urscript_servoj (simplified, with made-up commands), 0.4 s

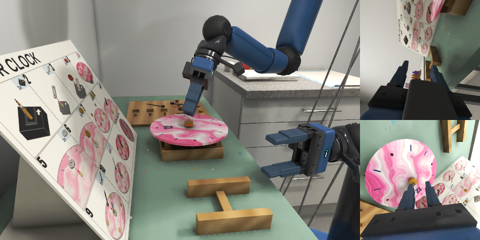R joints -29 11 104 12 -83 45, 514 79 954, 34 43 -83, 15 85 50, 29. L joints -12 -39 104 -128 -36 44, 368 263 920, 96 28 0, 0 0 -100, 60. Torso joints 728. Base. Camera 574 682 1157, -6 -93 -36, -100 6 1
right: servoj([-0.5066, 0.1889, 1.8097, 0.2154, -1.4534, 0.7856])
right: rq_move(175)
left: servoj([-0.2042, -0.6783, 1.8222, -2.2356, -0.6364, 0.7730])
left: rq_move(93)
set_torso([0.728])
set_base([0.000, 0.000, 0.0000])

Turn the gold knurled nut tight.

right: servoj([-0.5253, 0.2629, 1.7595, 0.1744, -1.5918, 0.0992])
set_base([0.000, 0.000, 0.0002])
